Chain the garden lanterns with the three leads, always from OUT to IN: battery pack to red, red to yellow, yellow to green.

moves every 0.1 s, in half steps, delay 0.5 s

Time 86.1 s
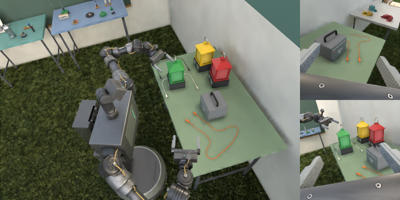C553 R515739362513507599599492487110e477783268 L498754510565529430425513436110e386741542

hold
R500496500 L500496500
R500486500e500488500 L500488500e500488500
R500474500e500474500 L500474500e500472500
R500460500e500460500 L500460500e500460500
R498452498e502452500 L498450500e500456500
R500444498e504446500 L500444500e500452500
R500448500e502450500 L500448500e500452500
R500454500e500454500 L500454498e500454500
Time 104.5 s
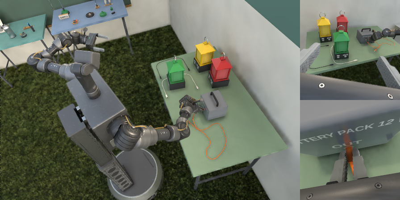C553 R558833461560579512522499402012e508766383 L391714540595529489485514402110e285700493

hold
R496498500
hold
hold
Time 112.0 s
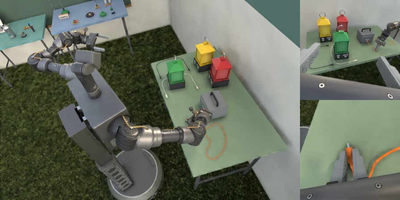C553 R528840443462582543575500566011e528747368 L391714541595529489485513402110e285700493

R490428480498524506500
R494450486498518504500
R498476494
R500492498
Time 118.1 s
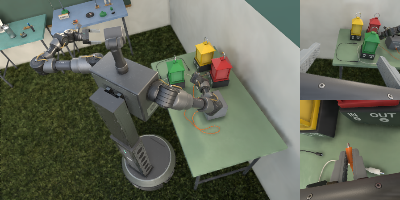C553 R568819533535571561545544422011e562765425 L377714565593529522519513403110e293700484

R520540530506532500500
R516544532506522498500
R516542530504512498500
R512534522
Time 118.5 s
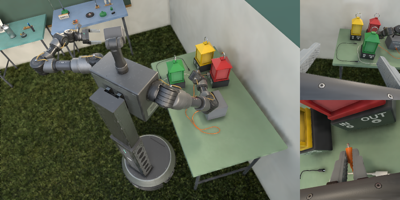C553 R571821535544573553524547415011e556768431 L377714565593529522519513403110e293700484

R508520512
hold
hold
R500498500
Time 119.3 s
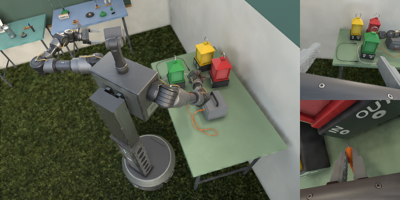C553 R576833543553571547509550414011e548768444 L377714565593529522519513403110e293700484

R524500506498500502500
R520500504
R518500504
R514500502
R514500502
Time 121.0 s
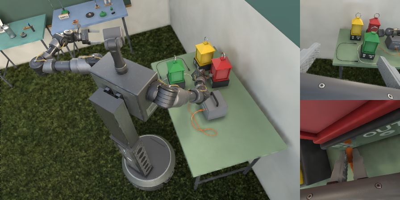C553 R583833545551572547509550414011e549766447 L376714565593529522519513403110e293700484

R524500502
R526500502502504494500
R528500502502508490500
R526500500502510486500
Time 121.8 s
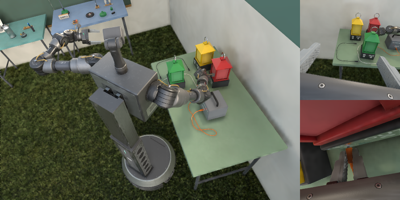C553 R584833545545575548509550414011e550765447 L376714565593529522519513403110e293700484

hold
hold
R518500500510508498500
R518500504522510500500
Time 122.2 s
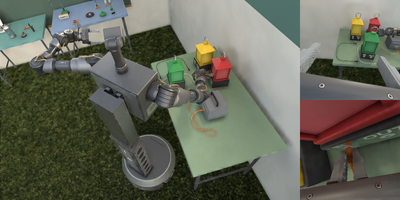C553 R584833545551572547510549414011e549765448 L376714565593529522519513403110e293700484

R516500504528508500500
R516500502528504500500
R516500502528504502500 L504500500
R516500502524504502500
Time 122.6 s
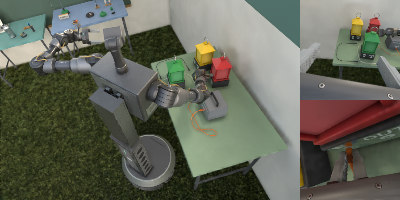C553 R585833546552570549508553416011e549766447 L376714565593529522519513403110e293700484

R516500502504502500500
R516500500484502496500
R516500502472502496500
R514500502470502494500
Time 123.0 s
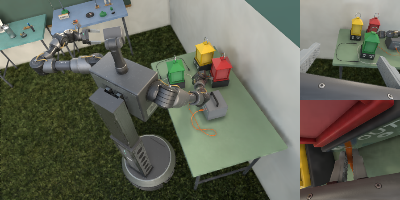C553 R585833546552561560505568427011e548769442 L376714565593529522519513403110e293700484

R514500502468502496500
R514500500468502494500
R516500500468500494500
R516500500472500494500
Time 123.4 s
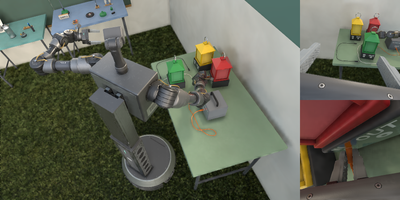C553 R585833546552565555506562421011e548768444 L376714565593529522519513403110e293700484

R514500500490500496500
R514500500510502498500
R516500502524502500500
R516500500524502500500
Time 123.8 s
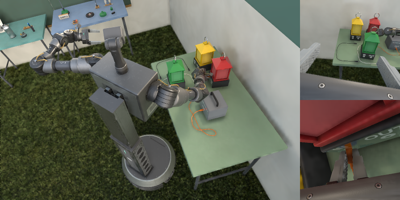C553 R585833546554575539506542410011e546763453 L376714565593529522519513403110e293700484

R516500500516502500500
R516500500508502498500
hold
hold
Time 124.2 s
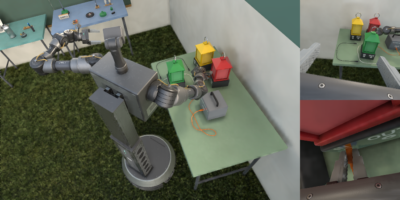C553 R585833546554574540507543410011e546763453 L376714565593529522519513403110e293700484

hold
R510500500
R506500500
R500498498
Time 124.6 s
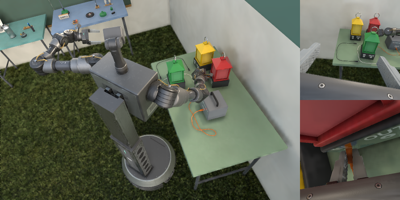C553 R585833546553572545506550413011e548765450 L376714565593529522519513403110e293700484

R496498498
hold
hold
hold
R498498496500500500512 L508516498498502506460
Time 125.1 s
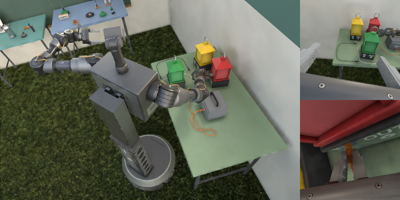C553 R585833546554572545506550413011e548765449 L377714565593529522519513403110e293700484

R496496496 L518536498496504512460
R486484488 L528560498494506518460
R476468478 L532574498494506524460
R474456466498496498500 L536580498494508526460
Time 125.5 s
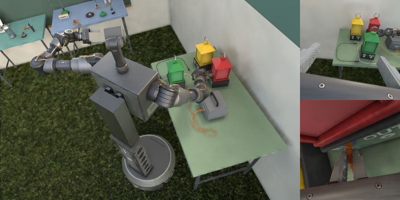C553 R585833546554571545506550414011e548765449 L377714565593529522519513403110e293700484

R478450458498490498500 L536574498494508526466
R490440442496480496500 L530560500494506520500
R498434428494472494500 L520542500496504514500
R506426418492466494500 L508522498498500508500
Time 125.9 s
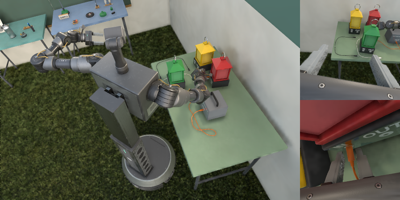C553 R583830544554571545506550414023e550766445 L382724565590540517514512402067e294696490

R506424414492464494500
R508424414492462494500
R508426416490462492500
R508428416490464492500
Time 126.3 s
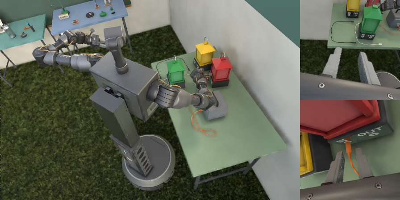C553 R580819533550571549518547414023e559766430 L388737565584553512508510401033e296693500

R510426414490466494500 L502500502
R514426412490470494500
R518426412490472494500
R520426414490476492500
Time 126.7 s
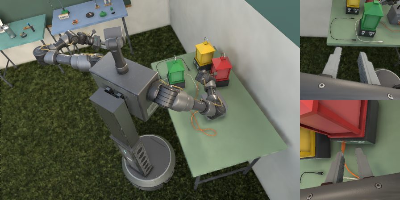C553 R580804516540572557541541419023e567761412 L388738565583554512508510401033e296693500

R522428414490478492500
R526428414488480492500
R530428412488484492500
R532428414488486490500
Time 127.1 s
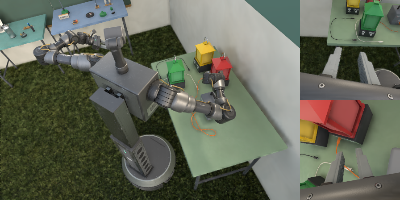C553 R583787497531573560562533428023e576749397 L388738565583554512508510401033e296693500

R534430414490490490500
R538428414490492490500
R540428414490492490500
R538428416490492490500
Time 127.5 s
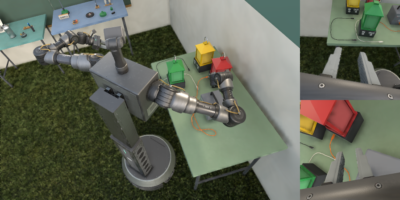C553 R587774482529576559571525434023e581733383 L388738565583554512508510401033e296693500

R536432418490494490500
R536432420490494490500
R534440428492494490500
R528452444494496492500
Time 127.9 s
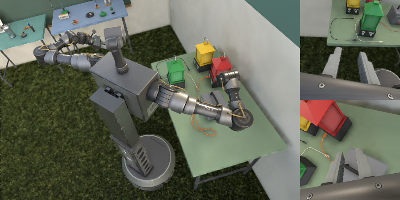C553 R596758463531577555577513438023e580717368 L388738565583554512508510401033e296693500

R518468460496498494500
R510484480498498498500
R504494494
hold
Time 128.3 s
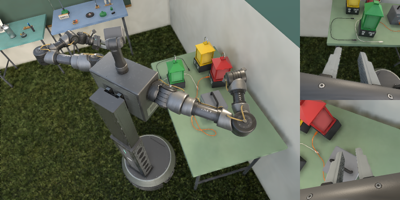C553 R601747449534578552580505440023e575701354 L388738565583554512508510401033e296693500

L500500500
Le500508500
hold
hold
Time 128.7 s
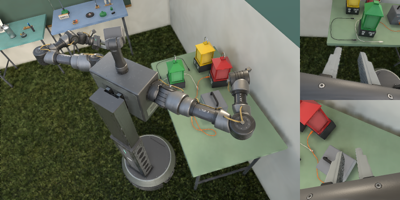C553 R604742444535579551581502442023e571695349 L388738565583554512508510401033e296693500

hold
B504500500
B514500500
B528500498
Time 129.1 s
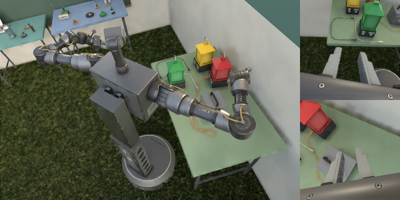C553 R604742444535579551581502442023e571695349 L388738565583554512508510401033e296694500

B542499491
B553498486
B561498488
B563498491
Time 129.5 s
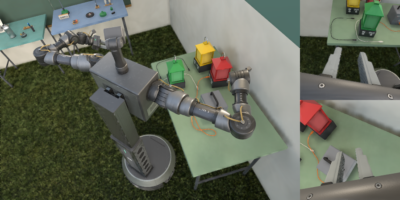C553 R605742450534578552582502443023e574695353 L386737565583554514510510401033e296694500

B561498493
B555498494
B545498496
B532498497
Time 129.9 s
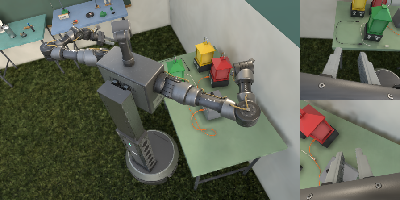C553 R617742465534579552582502443023e585695370 L399738583583554513509510401033e308694517

B517498498
B504498497
B498498491
B497498480
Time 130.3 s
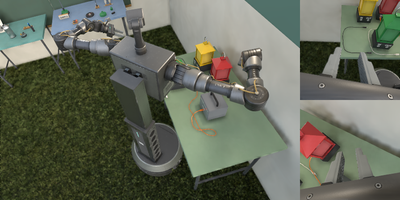C553 R631743483534579551581502442023e598695387 L414738603583554512508509401033e322694538

R500500498 B497498468
R506504502 L508502506 B497498456
L508502504498502500500 B497498447
R500500496 B496498438
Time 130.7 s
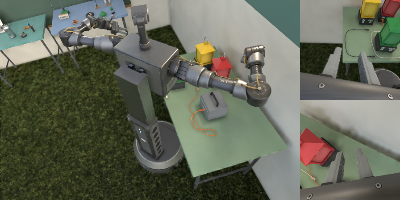C553 R633742480536579550580502440023e599695388 L419737606583554510506510401033e326694543

L498498496 B494498431
L498498496 B493498424
R498498498 B493498419
L502500502 B494498416
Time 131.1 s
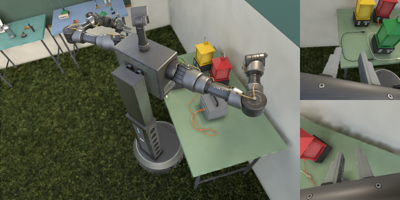C553 R633743457542579545571502430023e587695371 L438738610584554498492509401033e335694558

B493498415
B493498416
B493498417
L498498498502500500500 B494498419
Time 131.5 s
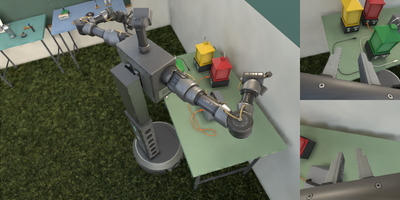C553 R624742417551579535554502416023e563694344 L467738608582554480471509405033e355694580

L498500498 B493498426
B494498434
B494498442
R500500502 B495498452
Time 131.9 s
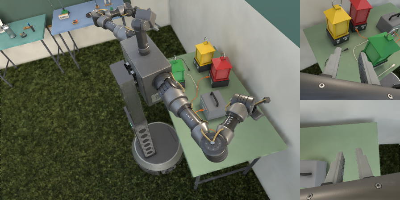C553 R606742378558579522533502406023e529694322 L499738601575554461449509414033e383694600

L498500502 B496498462
R500500502 B498498473
R502500502 B498498486
R504500504 L500500504
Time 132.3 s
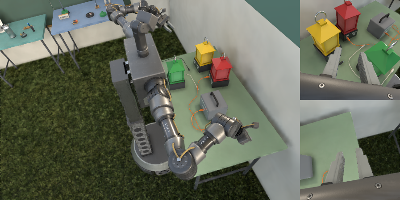C553 R589742354561579513518502402023e499694309 L519738591567555450436509424033e408694610

L498500504
hold
hold
hold
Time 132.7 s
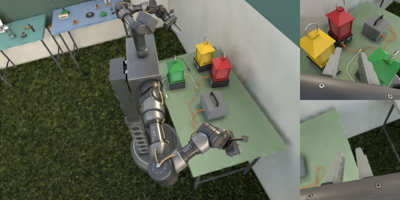C553 R578743343561579508509502400023e485695306 L528738585563555445430509429033e419694613

hold
hold
hold
L506516492502504502500 B500500500
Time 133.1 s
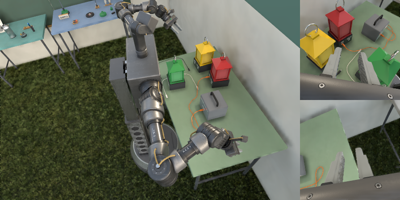C553 R578742344561579508509502400023e485695306 L527738586563554445430509429033e419694613

L514536482506510506500
L526560468508518510500
L534576462512522512500
L540588456514524512500
L542592456514526512500
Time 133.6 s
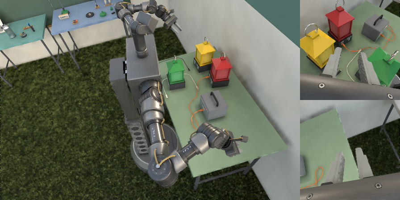C553 R578742344561579508509502400023e485695306 L527738586563555445430510429033e419694613

L540592454514526514500
L538592454514526514500
L538592454516526514500
L538592454514524514500
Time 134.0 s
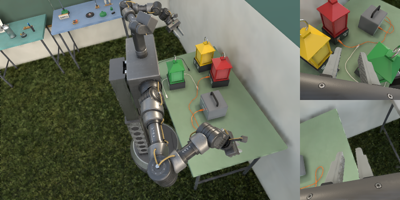C553 R578742344561579508509502400023e485695306 L533750579552562441421509439033e435696620

L536592452514522512500
L532592450512520510500
L530590448510516508500e598544482
L526592446508514508500
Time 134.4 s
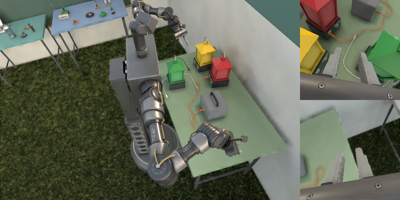C553 R578742344561579507509502400023e485695306 L540769570535571440411506455033e459703624

L524590444506510506500
L520590442504506504500
L518590440
L516588440
